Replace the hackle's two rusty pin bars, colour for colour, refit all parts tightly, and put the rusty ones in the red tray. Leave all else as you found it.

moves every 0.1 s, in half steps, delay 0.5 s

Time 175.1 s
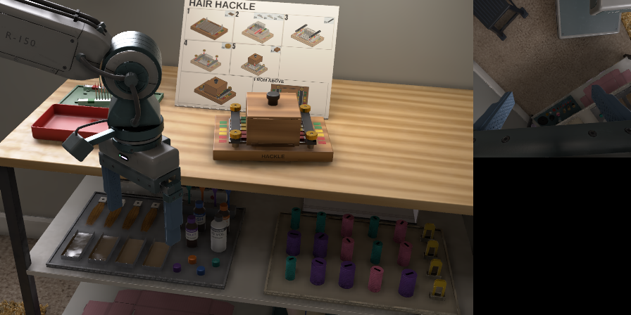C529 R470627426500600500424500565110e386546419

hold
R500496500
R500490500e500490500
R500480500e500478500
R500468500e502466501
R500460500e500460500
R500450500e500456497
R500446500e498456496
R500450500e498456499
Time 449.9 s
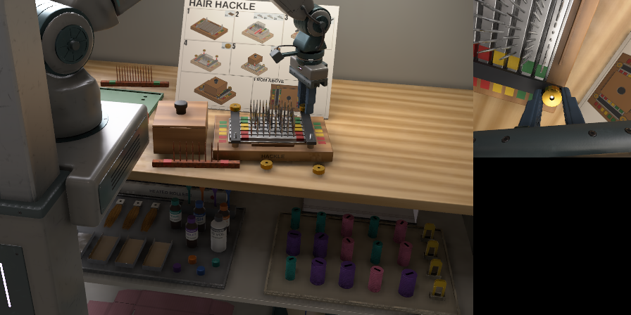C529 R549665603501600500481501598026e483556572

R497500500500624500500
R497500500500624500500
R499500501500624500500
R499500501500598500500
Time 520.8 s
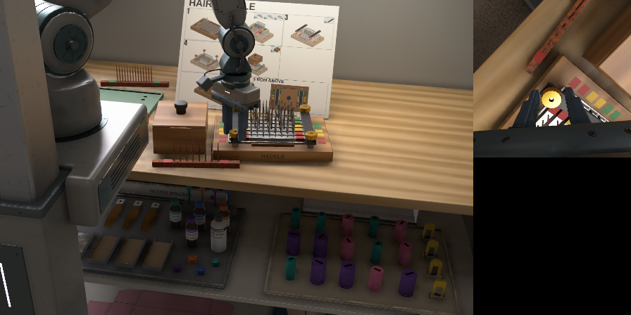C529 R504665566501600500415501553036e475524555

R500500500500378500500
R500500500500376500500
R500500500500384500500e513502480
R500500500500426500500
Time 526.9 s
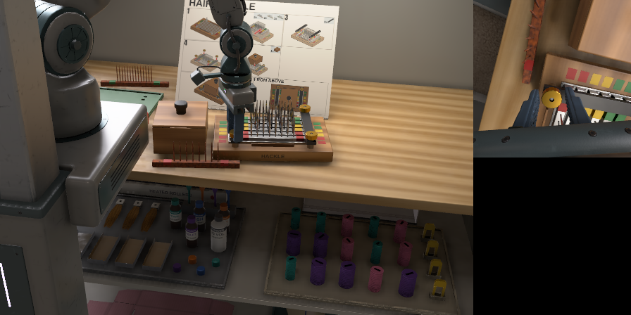C529 R504665566501600499447501585036e472525559

R500500500500376500500
R500500500500376500500
R500500500500376500500
R500500500500378500500
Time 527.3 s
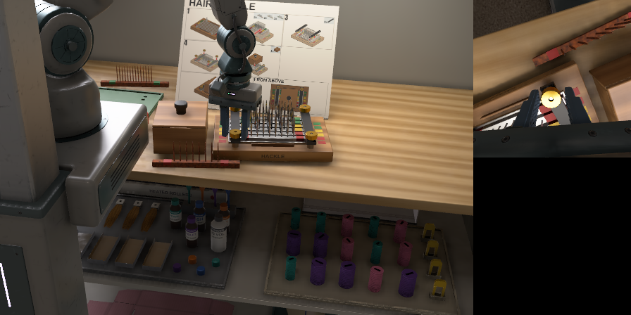C529 R504665566501600500403501522036e476524555

R500500500500386500500
R499500499500426500500
R500500500500472500464
hold
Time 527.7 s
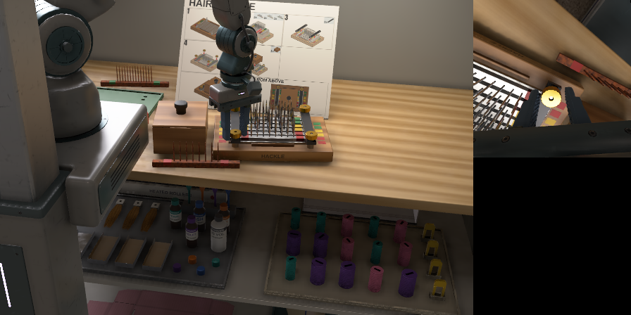C529 R504665566500600499430500429036e482524547

hold
hold
R500500500500508500500
R500500500500550500500
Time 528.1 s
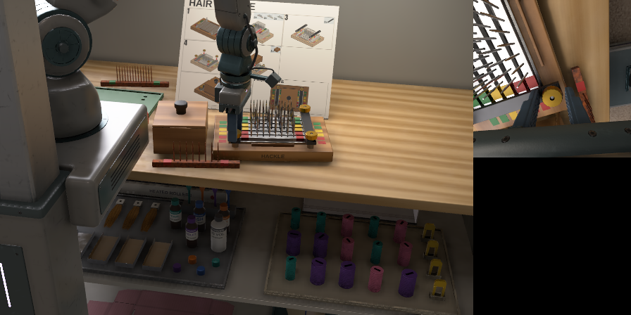C529 R504665566500600499478499402027e485524544

R500500500500596500500
R500500500500620500500e474498531
R499500499500624500500
R499500499500624500500
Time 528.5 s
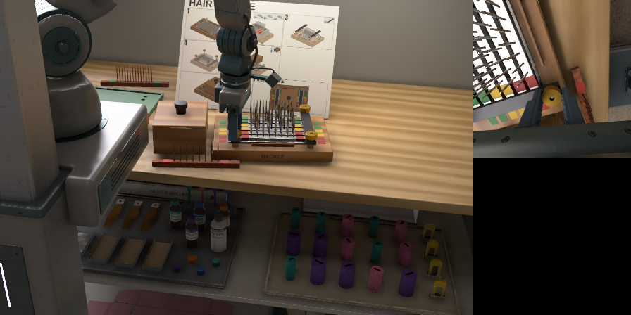C529 R504665566500600499476499403026e485524544

R499500499500624500500
R499500499500624500500
R497500497500622500500
R497500497500622500500
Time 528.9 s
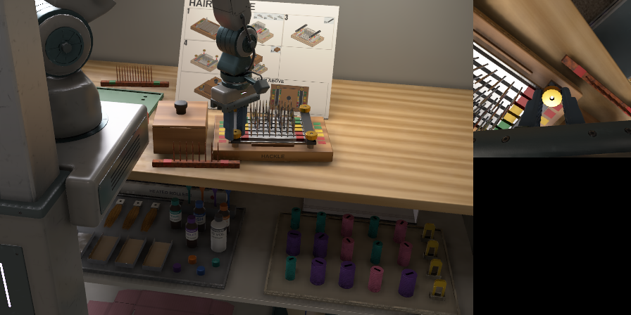C529 R504665567500600499415500448026e481524549

R497500497500624500500
R496500499500624500500
R496500499500624500500e465510544
R496500499499624501500
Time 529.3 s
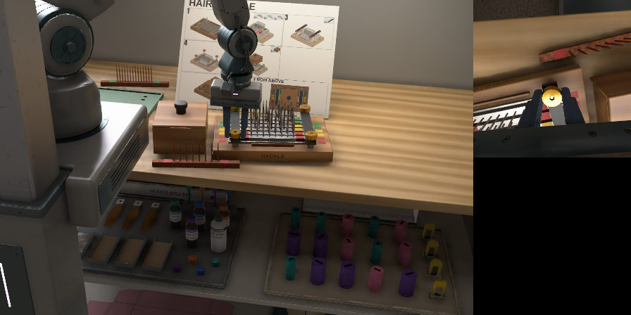C529 R505665567500600500403501524026e477524553

R496500499499622501500
R496500499500622500500
R494500500500624500500
R494500500500624500500
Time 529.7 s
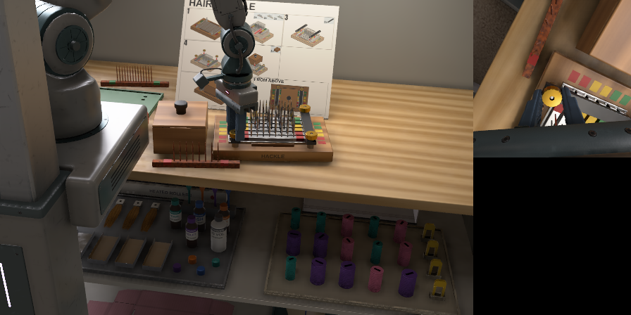C529 R505665566501600500469501595026e470525561

R496500502500622500500
R496500502500622500500
R496500502500624500500
R499500501500624500500
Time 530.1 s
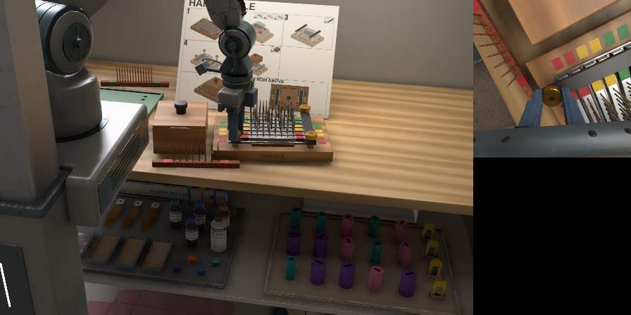C529 R505665566501600499555500583026e463529570

R499500501500624500500
R499500501500624500500
R499500501500616500500e475526523
R499500501500574500500
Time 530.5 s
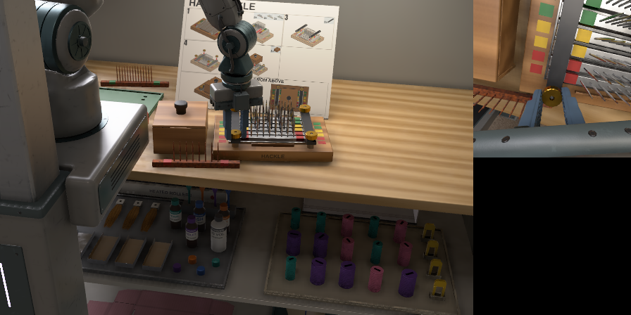C529 R505665566501600499600499509026e456533577

hold
hold
hold
R500500500500500500510
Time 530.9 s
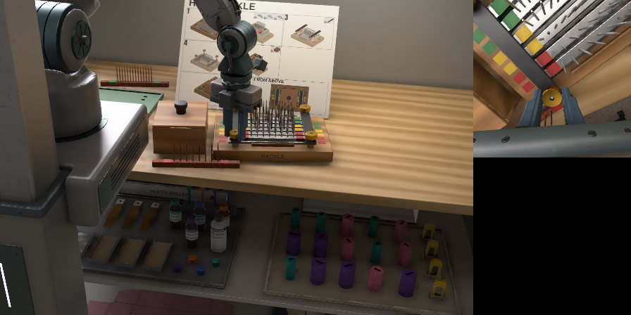C529 R504665566500600499570499429026e451538582

hold
hold
hold
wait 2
R500500500500472500500
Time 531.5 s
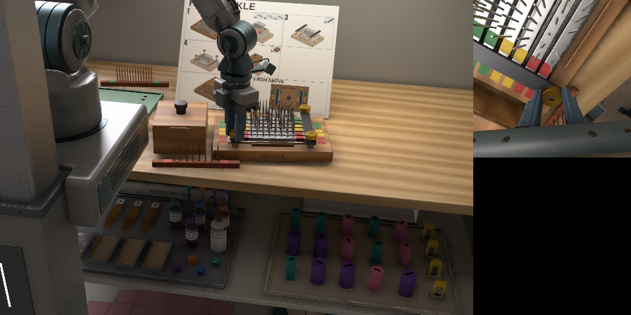C529 R504665566500600499561499420026e450539583

R500500500500424500500
R500500500500390500500
R500500500500378500500
R500500500500376500500e523478475
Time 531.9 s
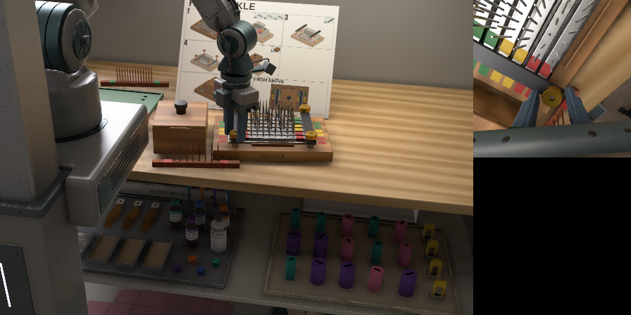C529 R504665566500600499561499421036e450539583

R500498500500376500500
R500498500501376501500
R500500500501376501500
R500500500500374500500
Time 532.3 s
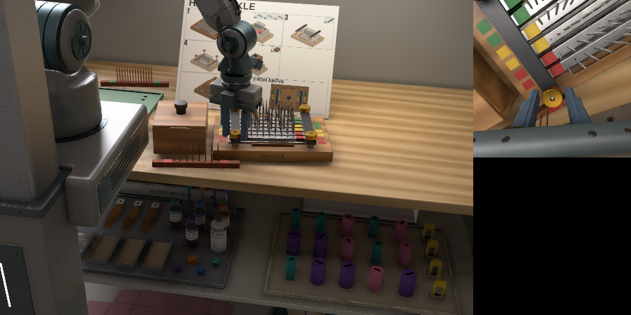C529 R504665566501600499597499476036e454535579

R499500501500374500500
R497500500500376500500
R500500500500378500500
R500500500500376500500
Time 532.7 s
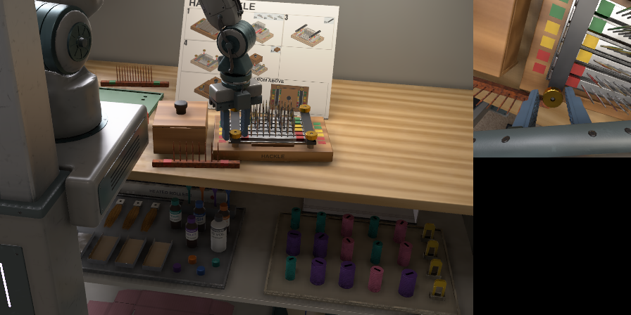C529 R505665566501600500579500561036e460530572

R500498500500376500500
R500498500500376500500
R500500500500376500500
R500500500500376500500
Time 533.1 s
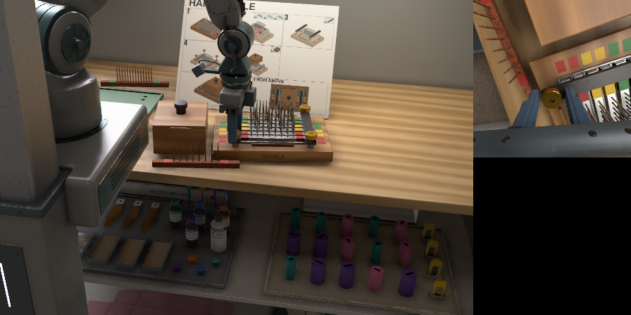C529 R504665566501600500501500600036e468526564

R501500499499378499500e519496480
R500500500499378499500
R499500501500376500500
R500500500500376500500
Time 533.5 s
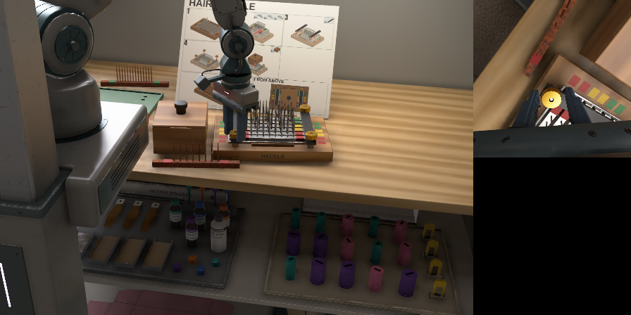C529 R504665566501600500422501562036e474524557

R501500499500378500500
R499500499500378500500
R499500499500376500500
R500500500500404500500
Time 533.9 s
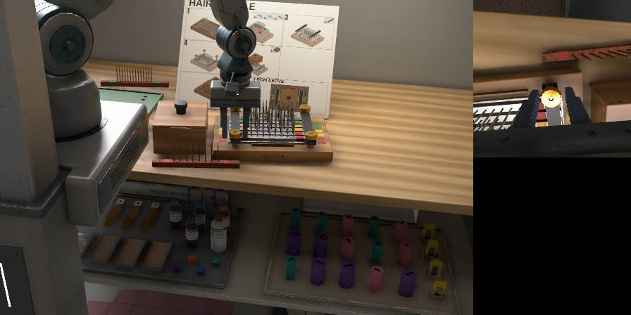C529 R504665567501600500403501477036e479524552

R500500500499452499500
R500500500500486500464
hold
R500500500500502500500
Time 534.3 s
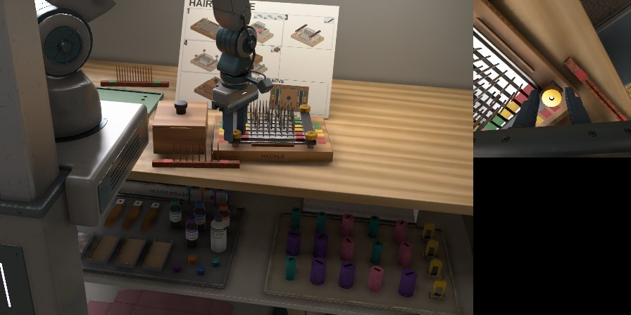C529 R504665566500600500457500410036e484524545

hold
R500500500500528500500
R500500500500572500500
R501500499500606500500e475498529
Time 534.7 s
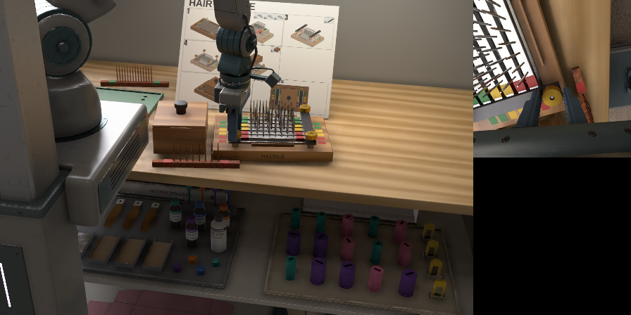C529 R504666566500600500478500402026e485524544

R501500499500618500500
R500500497500620500500
R500500497500620500500
R500500497500620500500
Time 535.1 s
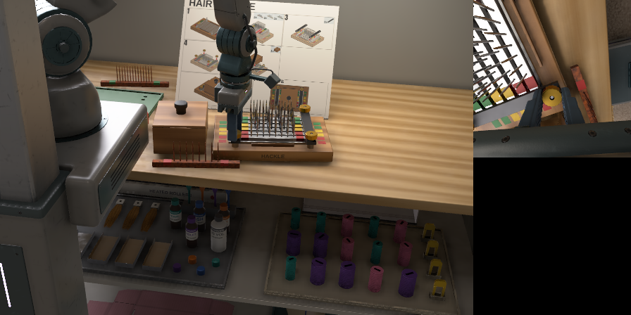C529 R504666566500600500456500410026e484524546

R497500497499620501500
R497500497499620501500
R497500497499620501500
R496500496499620501500
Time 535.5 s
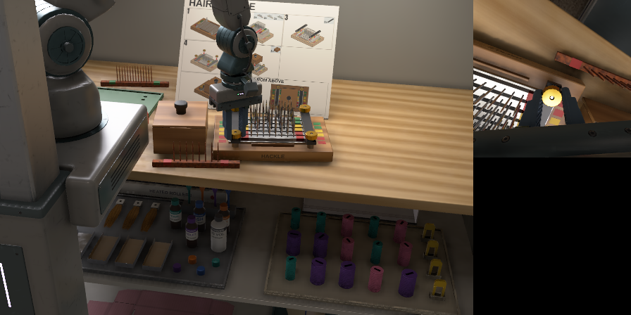C529 R504665567501600500407501464026e480524550

R496500496499620501500
R494500497500620500500
R494500497500620500500e465512541
R494500497501620501500
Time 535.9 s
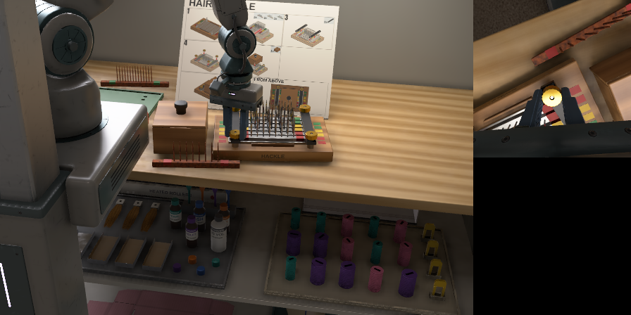C529 R505665567501600500418501558026e474524557

R494500500501620501500
R494500500501620501500
R494500500501620501500
R494500500501620501500
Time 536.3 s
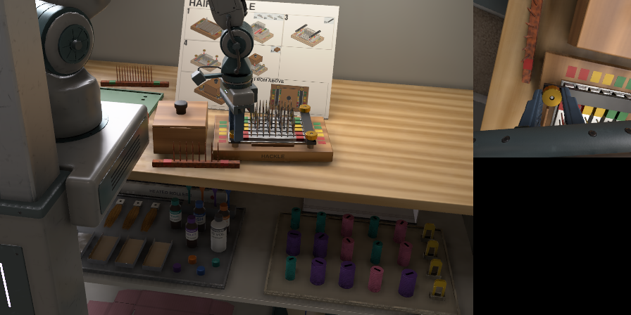C529 R505665566501600499491501600026e468526564

R496500502500620500500e463526537
R496500502500622500500
R497500503500622500500
R497500503500622500500
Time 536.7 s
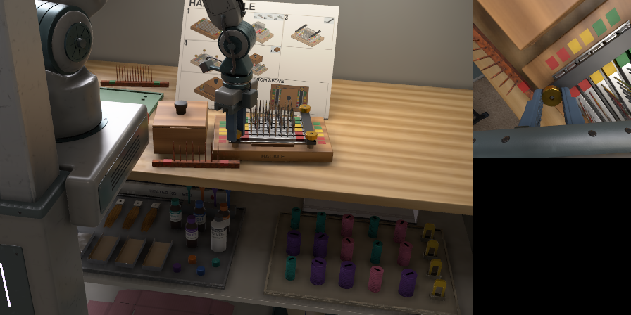C529 R505665566501600499562500579026e463529570

R499500501500622500500
R499500499500622500500
R499502499500622500500e475524523
R499502499500624500500
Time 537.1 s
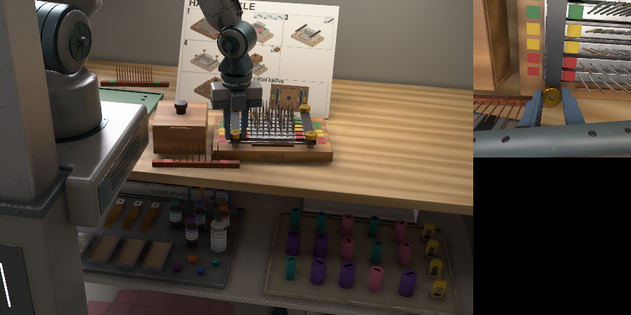C529 R505665566501600499600499494026e454535578

R500502500500624500500
R500502500500596500500
R500500500499550499500
hold
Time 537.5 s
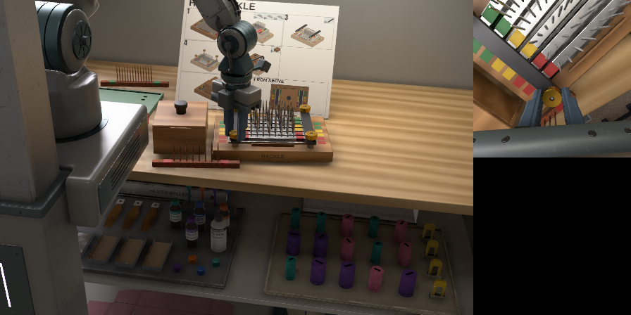C529 R505665566500600499569499428026e451538582

hold
hold
R500500500500502500514
hold
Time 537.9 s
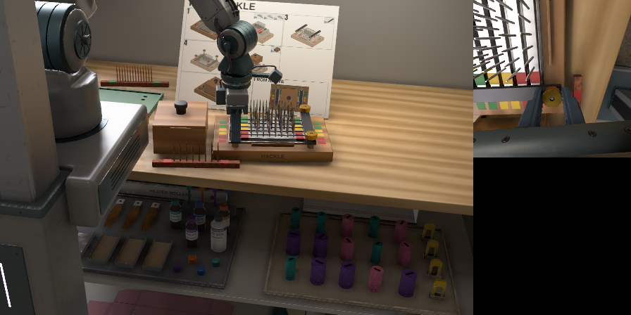C529 R505665567501600500503500400026e447542585

hold
hold
R500492497500498500500
R500476497500496500500
R499466501500482500500
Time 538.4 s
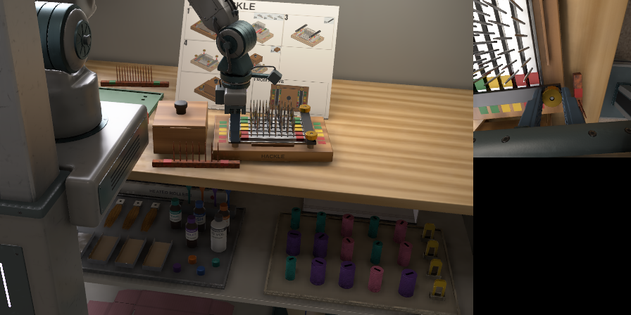C529 R505665567501600499499499400040e447542585

R497466503500460500500e485474489
R488468510500440500510
R472470518499424501500
R453468530499416501500
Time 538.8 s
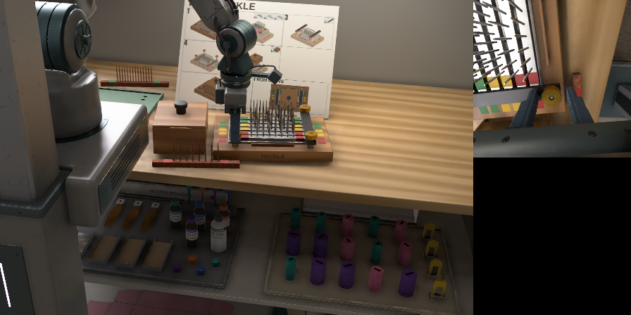C529 R505663566501600499500499400040e446541585

R433466542500414500500
R421466549500416500500
R417468554500420500500
R421472552499420501500
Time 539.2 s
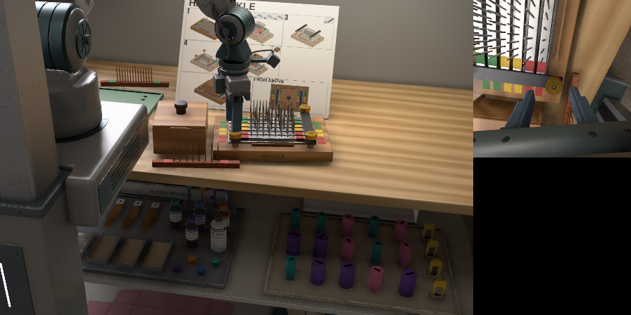C529 R502656568501600499539499408050e442534582

R427474546499418501500
R439480539501428501500
R457486528501446501500
R474492516500468500500
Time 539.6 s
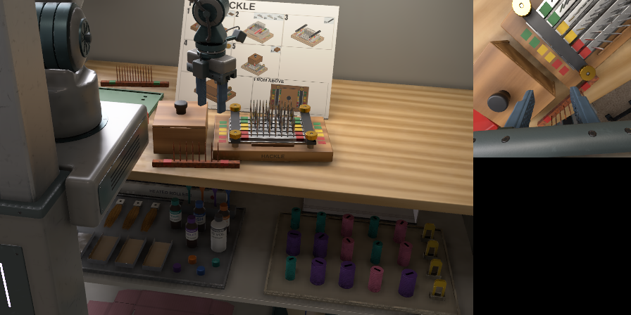C529 R488650576501600499581499441050e433525577

hold
hold
hold
hold
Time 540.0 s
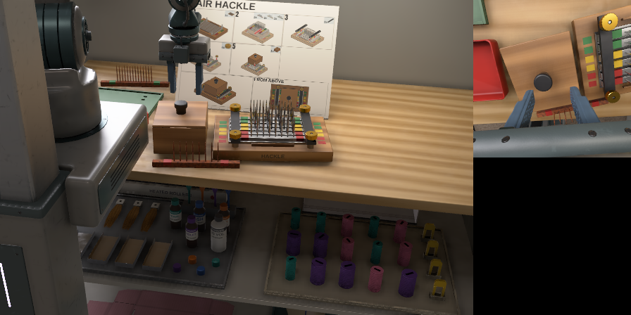C529 R473645586501600500600499495050e422517570

hold
R500520500
R499542499e514526526
R499560499499500501500
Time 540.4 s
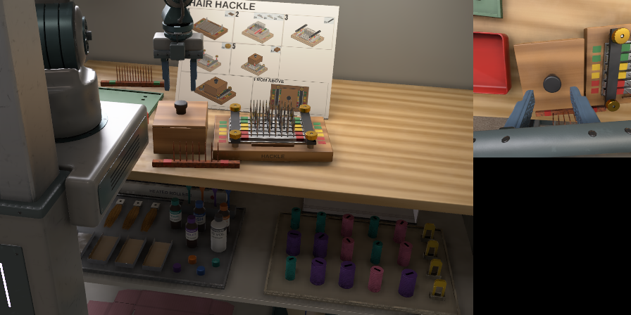C529 R472645587501600500600499501050e421516569

R497562500
R500548500
R500528500
R500512500
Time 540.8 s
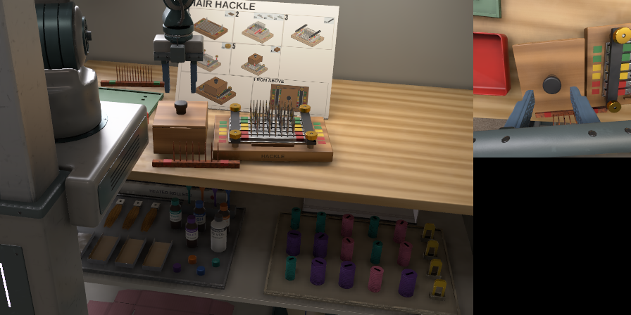C529 R472649587501600500600499501050e422519572

hold
hold
R500498500500500500460
R500498500500500500460
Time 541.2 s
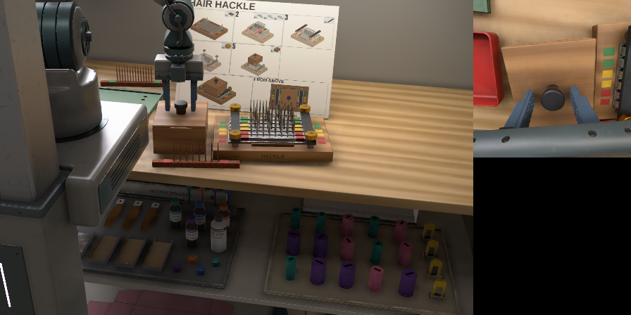C529 R472658587501600499600499501050e426524577

R500500500500500500460
hold
hold
hold
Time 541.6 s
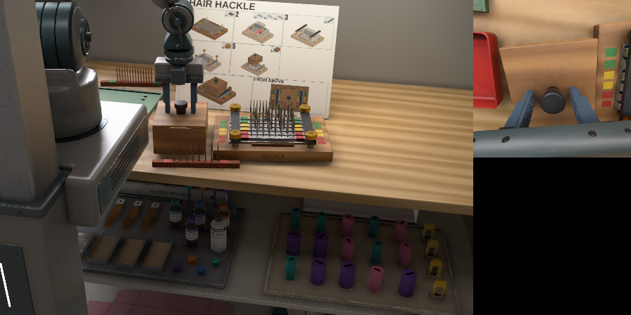C529 R472659587501600499600499501041e427525578

R500480500
R503454500
R508420500
R521398498
R549396497
R579414495
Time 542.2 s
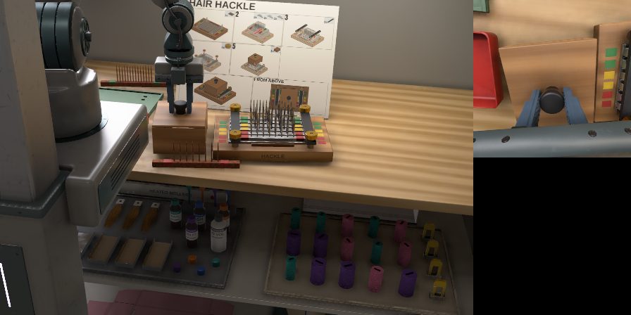C529 R472659587500600499600500501031e426525577

R607446494
R623474492
R628494492501498499500
R623502492
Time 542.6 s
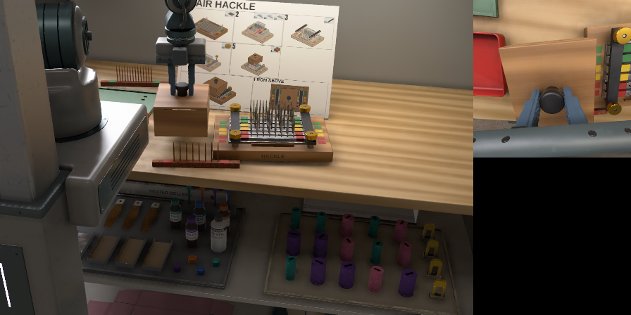C529 R474645587500600499600500501031e422517570

R595502493
R564500497
R530500500
R508500500
